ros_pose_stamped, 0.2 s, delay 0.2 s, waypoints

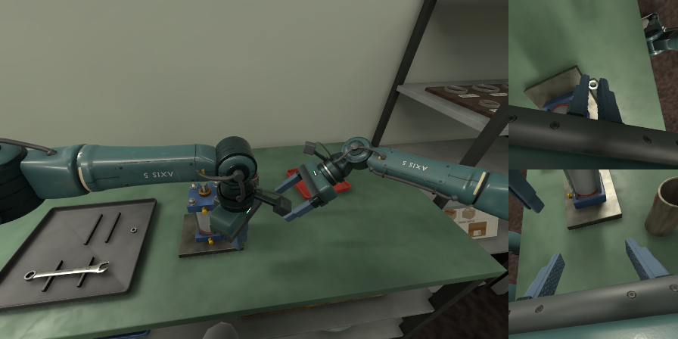R 493 -139 94, -1 77 -64, 100 0 -1, 85. L 399 -16 92, 0 1 -100, -79 62 0, 13. Base. Camera 115 -11 499, 79 -10 -61, -13 -99 0
right_pose: {position: {x: 0.4933, y: -0.1390, z: 0.0936}, orientation: {x: -0.641, y: -0.640, z: -0.296, w: 0.304}}
right_gripper: {position: 0.0853}
left_pose: {position: {x: 0.3993, y: -0.0164, z: 0.0925}, orientation: {x: -0.437, y: 0.899, z: 0.003, w: 0.003}}
left_gripper: {position: 0.0125}
base: {forward: 0.0000, left: 0.0000, turn_left: 0.000}

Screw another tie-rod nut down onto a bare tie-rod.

right_pose: {position: {x: 0.4934, y: -0.1391, z: 0.0940}, orientation: {x: -0.639, y: -0.639, z: -0.299, w: 0.306}}
left_pose: {position: {x: 0.3991, y: -0.0175, z: 0.1686}, orientation: {x: -0.689, y: 0.725, z: 0.002, w: 0.003}}
left_gripper: {position: 0.0093}
base: {forward: 0.0002, left: 0.0000, turn_left: 0.001}
